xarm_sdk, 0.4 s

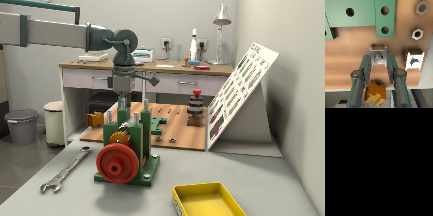R 703 285 47, 0 0 -100, -1 -100 0, 27. Base. Camera 931 -569 336, -13 95 -28, 99 14 3
arm.set_servo_cartesian([703.2, 285.3, 46.8, 179.8, 0.1, -0.5])
arm.set_gripper_position(239)
base.move(0.0, 0.0, 0.0)

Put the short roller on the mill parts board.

arm.set_servo_cartesian([715.2, 245.6, 109.5, 179.8, 0.1, -15.0])
arm.set_gripper_position(274)
